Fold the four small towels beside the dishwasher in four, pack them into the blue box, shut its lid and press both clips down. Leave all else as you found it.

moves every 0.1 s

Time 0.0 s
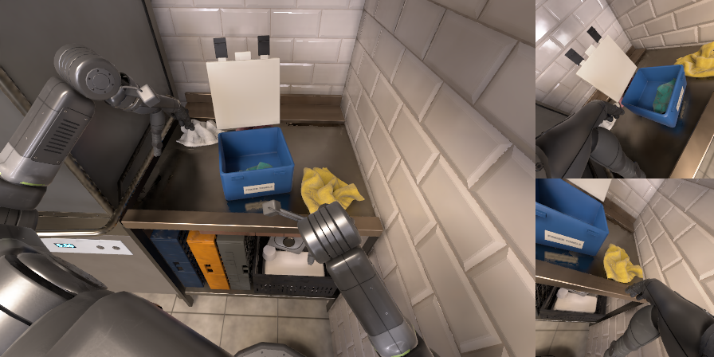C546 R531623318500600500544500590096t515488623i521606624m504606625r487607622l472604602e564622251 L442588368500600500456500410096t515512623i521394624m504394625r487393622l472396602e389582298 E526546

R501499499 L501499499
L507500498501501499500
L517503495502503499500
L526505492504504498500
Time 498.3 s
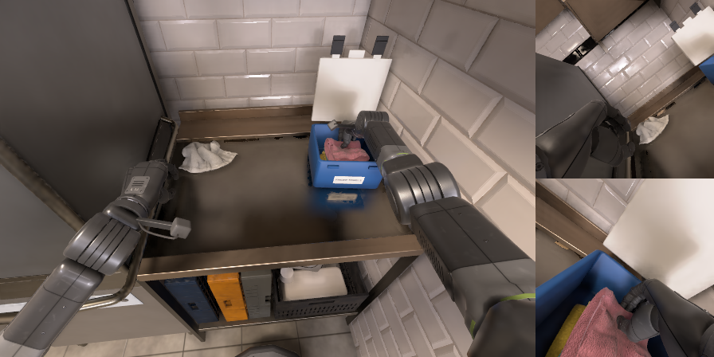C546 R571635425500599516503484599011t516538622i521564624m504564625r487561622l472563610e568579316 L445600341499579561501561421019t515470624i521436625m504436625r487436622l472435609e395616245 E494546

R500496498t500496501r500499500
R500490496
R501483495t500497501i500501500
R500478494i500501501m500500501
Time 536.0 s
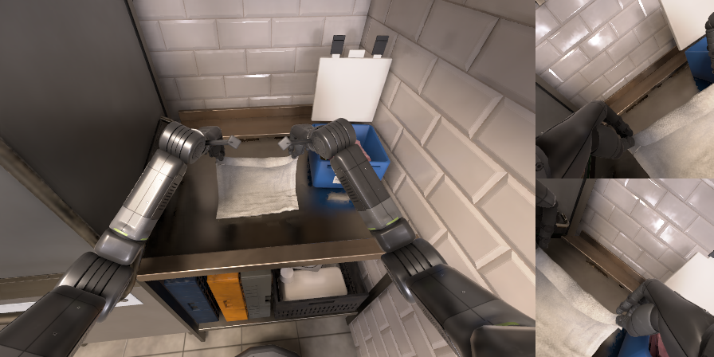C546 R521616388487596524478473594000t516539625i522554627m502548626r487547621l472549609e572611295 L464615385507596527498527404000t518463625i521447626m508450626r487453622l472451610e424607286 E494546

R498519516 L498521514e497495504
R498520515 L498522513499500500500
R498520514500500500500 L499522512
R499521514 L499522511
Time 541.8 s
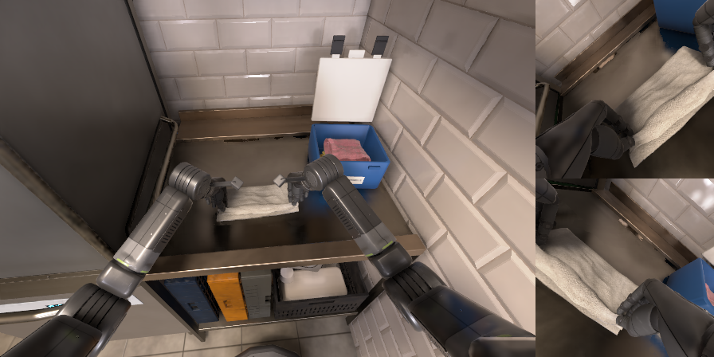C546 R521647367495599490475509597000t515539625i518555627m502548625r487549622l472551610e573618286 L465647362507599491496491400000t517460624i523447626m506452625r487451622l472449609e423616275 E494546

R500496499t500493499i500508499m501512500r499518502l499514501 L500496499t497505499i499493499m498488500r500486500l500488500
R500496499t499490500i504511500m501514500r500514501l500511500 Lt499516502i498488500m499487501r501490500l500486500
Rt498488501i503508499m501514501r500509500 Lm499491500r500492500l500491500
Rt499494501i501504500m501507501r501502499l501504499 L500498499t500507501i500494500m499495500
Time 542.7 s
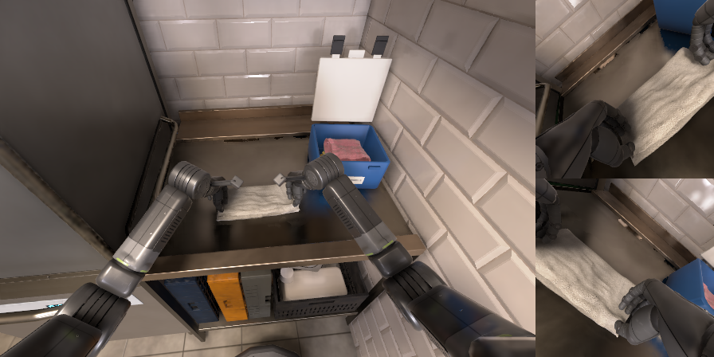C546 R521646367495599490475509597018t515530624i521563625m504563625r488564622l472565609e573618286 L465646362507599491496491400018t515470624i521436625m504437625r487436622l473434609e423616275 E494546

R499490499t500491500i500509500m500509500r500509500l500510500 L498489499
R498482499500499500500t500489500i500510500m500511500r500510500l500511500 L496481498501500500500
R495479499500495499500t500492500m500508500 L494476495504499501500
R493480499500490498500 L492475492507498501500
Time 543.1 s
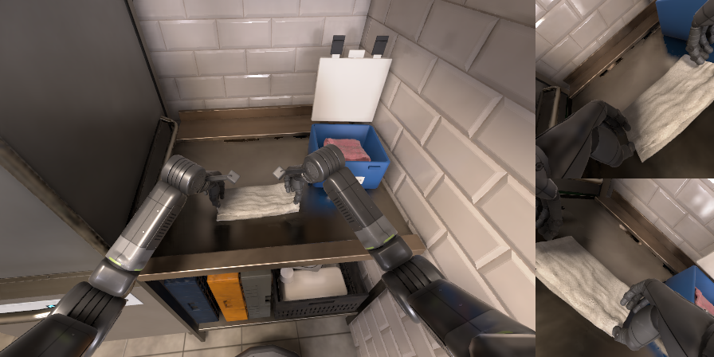C546 R520639367497599490470509595039t515520624i521573625m504574625r488574622l472577609e572616289 L463638360506600495497495400018t515470624i521436625m504437625r487436622l473434609e421615275 E494546

R490485498501486498500 L492478490508497501500
R489490498501485498500r500501500 L493482490509497501500
R489492499500485498500 L494484490509497501500
R488492499500485498500 L493484490509497501500
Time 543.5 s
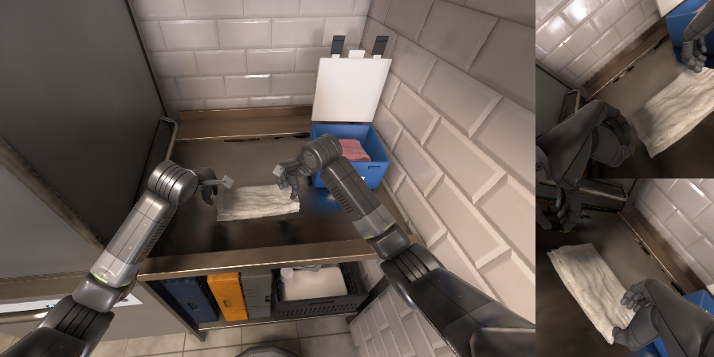C546 R515634367502599490450510586040t515519624i521574625m504575625r488575622l472577609e572613293 L460630357504599509502509400018t515470624i521436625m504437625r487436622l473434609e417617270 E494546

R487492498501485498500 L493484489509497501500
R486492498501484498500 L493484489510497501500
R484494499500484498500 L493484489510497501500e489502487
R483495500500485499500 L492484488510498502500
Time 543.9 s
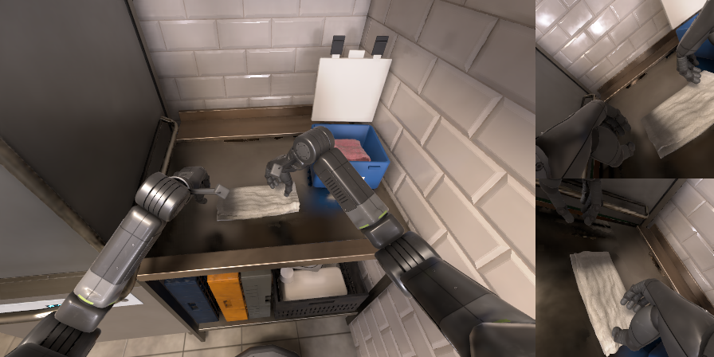C546 R509632367508599492431511572040t515519624i521574625m504575625r488575622l472577609e569609298 L456623353502597524506524403018t515470624i521436625m504437625r487436622l473434609e413619264 E494546

R481497500500485500500 L493483488510500502500
R479497499500485500500 L493483488509500502500
R478497499500485500500 L492483488509500502500
R478498500500485499500 L492483488510500502500
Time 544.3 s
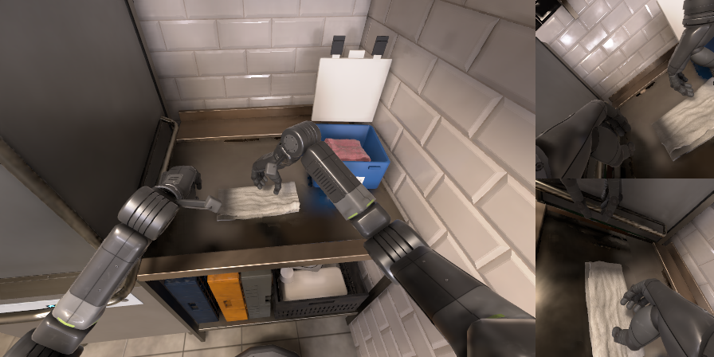C546 R500631367510599494416512554040t515519624i521574625m504575625r488575622l472577609e564605302 L453616349499592538505538408018t515470624i521436625m504437625r487436622l473434609e408620258 E494546

R478498500500485500500 L493483488510500501500
R477499500500485500500 L493483489509500501500
R476502499500485499500 L493485490508500501500
R474503499500484500500 L493485491507501501500
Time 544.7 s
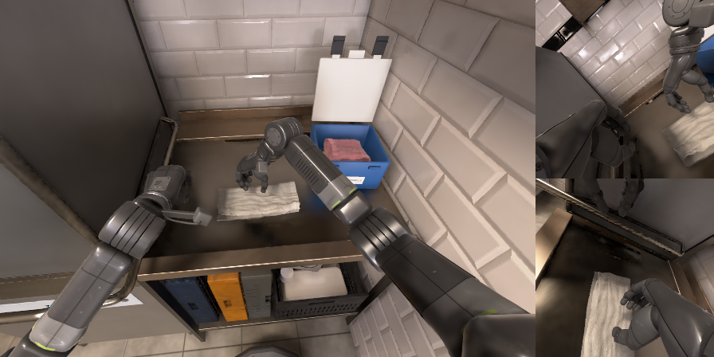C546 R489632367512599496406513533040t515519624i521574625m504575625r488575622l472577609e556600306 L449609345498586550504550414018t515470624i521436625m504437625r487436622l473434609e404620251 E494546

R474504499500484500500 L493485492506501500500
R474505499500485499500 L493485493506501500500
R474505499500485499500 L493485493506501501500
R474504499500485500500e475480507 L494485493507502500500
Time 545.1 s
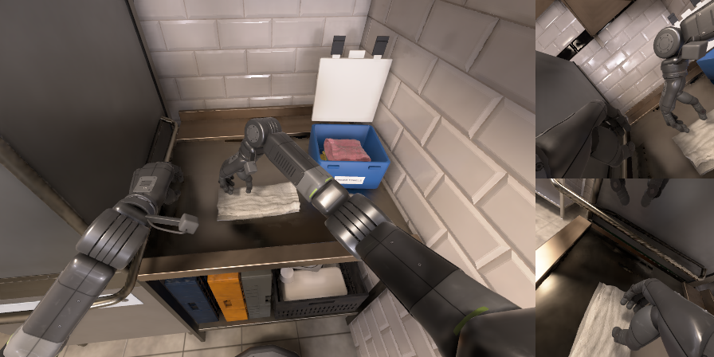C546 R477635367514599498401514509040t515519624i521574625m504575625r488575622l472577609e544594309 L446602342498581558502558419018t515470624i521436625m504437625r487436622l473434609e400618247 E494546

R481503499500489500500e482482506 L496490494505501500500
R489502499500493500500e488487504 L498492496503500500500
R495500499 L500495498
L501498499
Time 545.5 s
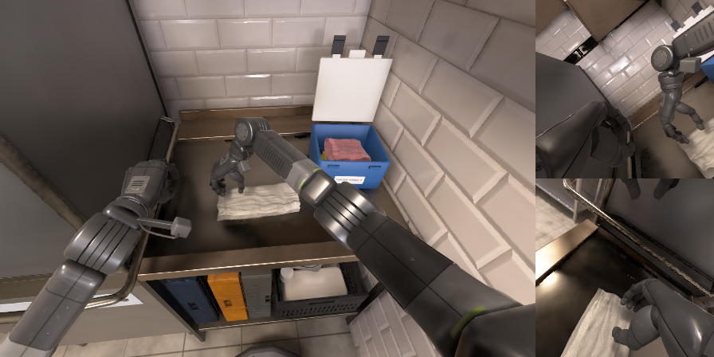C546 R472636367514599499401514500040t515519624i521574625m504575625r488575622l472577609e538588311 L445599341499579561502561421018t515470624i521436625m504437625r487436622l473434609e398618245 E494546

hold
hold
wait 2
R502498500
L502499500
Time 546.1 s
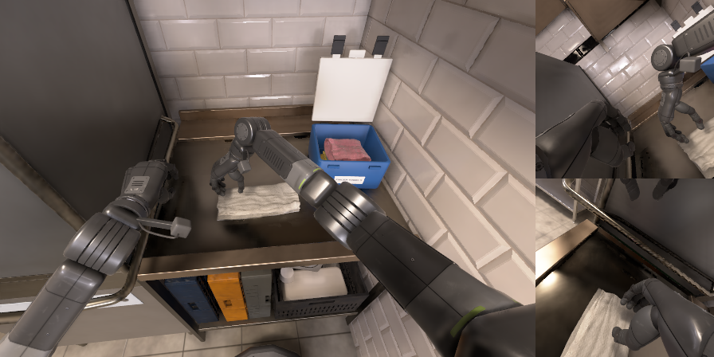C546 R473635367514599500401514500040t515519624i521574625m504575625r488575622l472577609e538588311 L445600341499579561502561421018t515470624i521436625m504437625r487436622l473434609e398618244 E494546

hold
hold
hold
R496503498500499500500
R490508497500497500500e489491501
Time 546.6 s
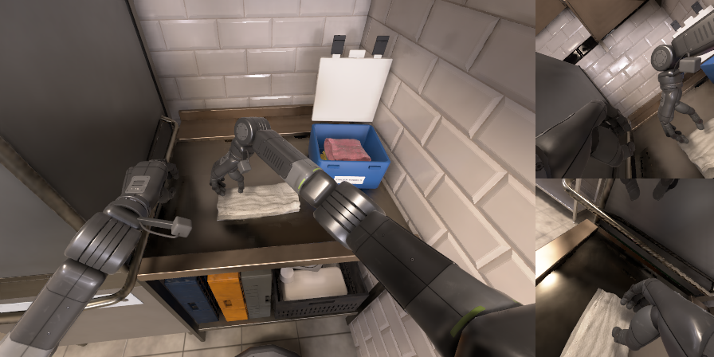C546 R472636367514599499401514500040t515519624i521574625m504575625r488575622l472577609e537587311 L445600342499579561502561421018t515470624i521436625m504437625r487436622l473434609e398618245 E494546

R484512497500496499500e482485500
R483516498501497499500e475485500
R485519498501498499500e473486496
R491519499e471486494
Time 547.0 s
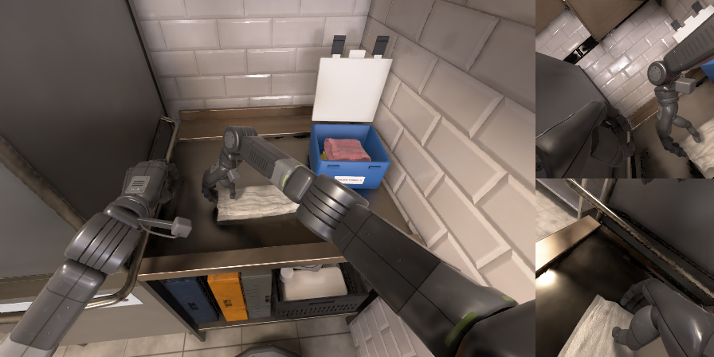C546 R465644366516599500401516495040t515519624i521574625m504575625r488575622l472577609e528581310 L445600342499579561502561421018t515470624i521436625m504437625r487436622l473434609e398618245 E494546

R495516499e471485492
R499511498e474486493
R501505498e484491495
Re495497498
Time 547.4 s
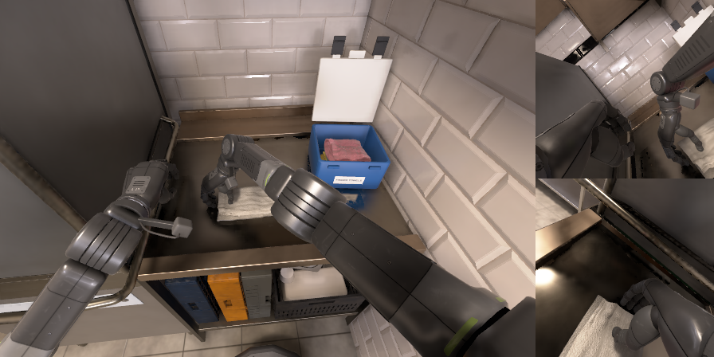C546 R463649366516599501401516495040t515519624i521573625m504574625r488575622l472577609e518576308 L445600342499579561502561421018t515470624i521436625m504437625r487436622l473434609e399618245 E494546

Ri500501501
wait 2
Ri500502500
R502500499t500505500i500495500m500495500r500495500l500495500
R503500499500500499500
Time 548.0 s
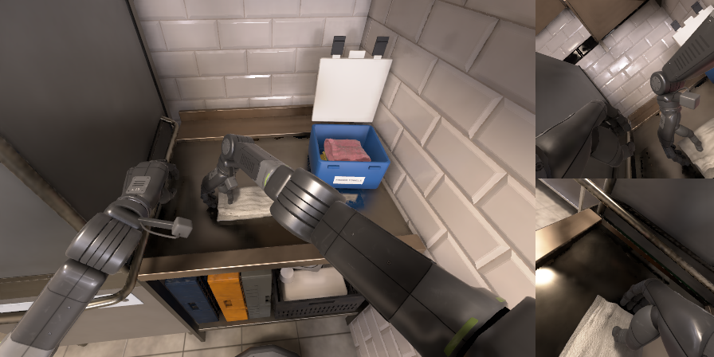C546 R463649366516599501401516495036t515521624i521572625m504572625r488573622l472575609e518576308 L445600342499579561502561421018t515470624i521436625m504437625r487436622l473434609e398618245 E494546

R504500499t500505500m500495500r500495500l500495500
R504500499500500498500t500504500i500495500m500495500r500495500l500495500
R504500499t500504500i500495500m500495500r500495500l500495500
R504500499500500498500t500504500i500495500m500495500r500495500l500495500
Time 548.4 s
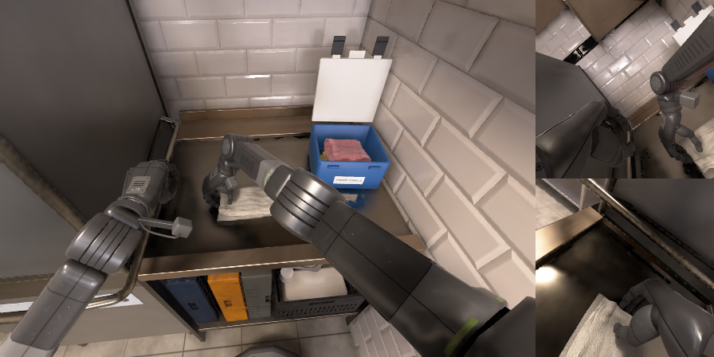C546 R464649366518598501402518495025t515526624i521565625m504566625r488566622l472568609e518575308 L445600342499579561502561421018t515470624i521436625m504437625r487436622l473434609e398618245 E494546

R504500499t500504500i500495500m500495500r500494500l500495500
R504500499500500498500t500504500i500495500m500495500r500495500l501495500e504503500
R504500499t500505500i500495500m500495500r500494500l501495500
R504500498500500499500t500505500i500495500m500495500r500494500l500495500
